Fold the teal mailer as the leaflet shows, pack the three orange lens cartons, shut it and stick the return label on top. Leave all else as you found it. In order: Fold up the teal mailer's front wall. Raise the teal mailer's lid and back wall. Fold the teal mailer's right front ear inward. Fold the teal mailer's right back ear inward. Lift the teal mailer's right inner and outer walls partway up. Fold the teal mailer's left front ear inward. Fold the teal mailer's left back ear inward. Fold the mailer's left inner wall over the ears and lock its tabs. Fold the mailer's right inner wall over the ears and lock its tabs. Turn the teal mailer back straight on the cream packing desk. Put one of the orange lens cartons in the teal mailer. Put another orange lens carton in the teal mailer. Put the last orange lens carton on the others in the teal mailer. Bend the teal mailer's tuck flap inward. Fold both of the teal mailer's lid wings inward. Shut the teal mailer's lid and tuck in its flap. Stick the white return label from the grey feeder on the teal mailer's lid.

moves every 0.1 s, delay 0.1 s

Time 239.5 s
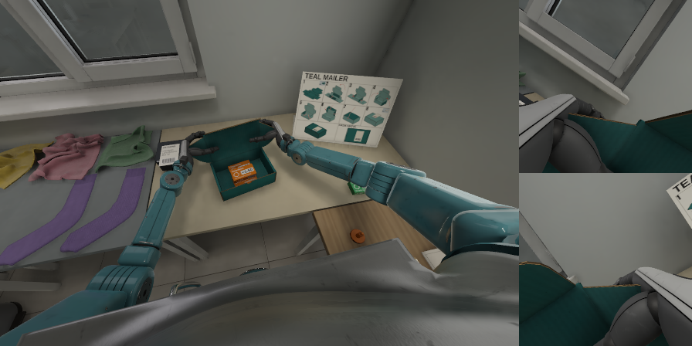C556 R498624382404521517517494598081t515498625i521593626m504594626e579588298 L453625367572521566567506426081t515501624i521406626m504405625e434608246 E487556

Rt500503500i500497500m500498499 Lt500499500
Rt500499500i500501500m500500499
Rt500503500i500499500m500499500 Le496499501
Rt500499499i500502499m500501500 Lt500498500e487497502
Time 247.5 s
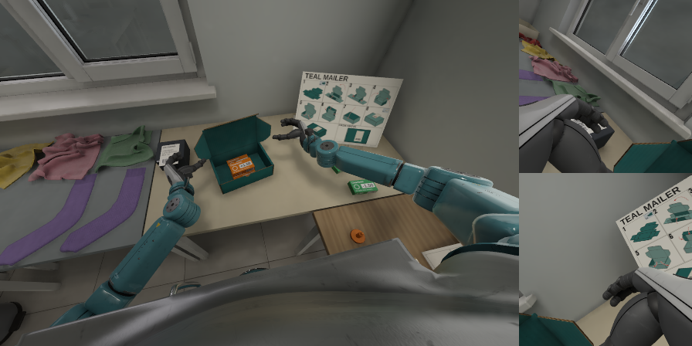C556 R523620380412530537539504592080t515499624i522594625m504594625e601583290 L443620342529530591596496471080t515501625i521406626m504405625e420610228 E487556

R508500496500502500500 L506500500500502500500 B503499507
R512500494500502500500 L508500500500502500500 B504498510
R515500492500503500500 L511500500500503500500 B505498514
R518500490500503500500 L514501500500504500500e500499503 B506498516
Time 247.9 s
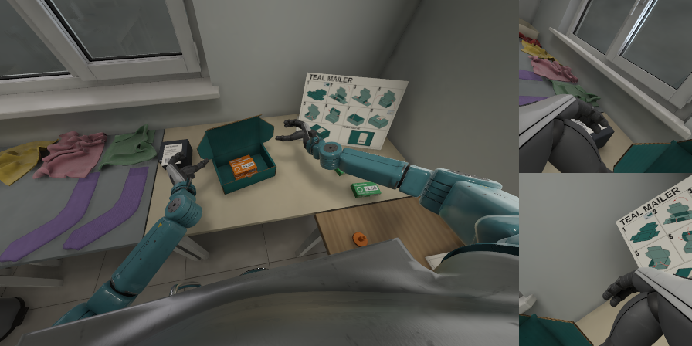C556 R528620377413530539543504590080t515499624i522594625m504594625e605582287 L446620342532530590595496468080t515501625i521406626m504405625e420610228 E487556

R519500488500504500500 L515501500500504500500 B508497518
R522500487500504500500 L516500500500504500500 B509497520
R523500486500504500500 L518500500499504500500 B509497522
R522500485500504500500 L518499499500504500500 B508497522
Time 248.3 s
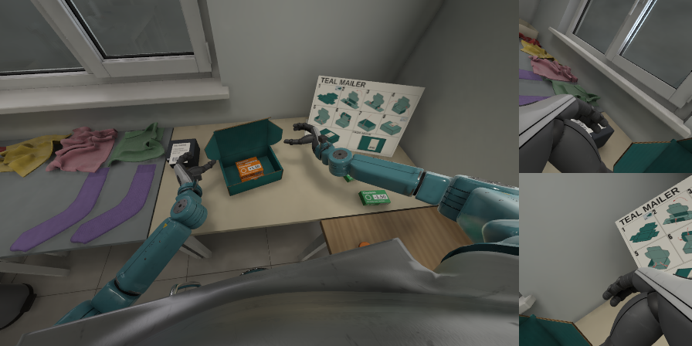C556 R537621372416531544548504588080t515499624i522594625m504594625e611580281 L453620342537530588593496463080t515501625i521406626m504405625e422611229 E487556

R521500484500505500500 L517499498500505500500 B508497521
R521500485500505500500 L517500498500505500500 B509497521
R520500486500504500500 L516500499500504500500 B508497520
R518500488500503500500 L514501499500504500500e501500502 B507498517
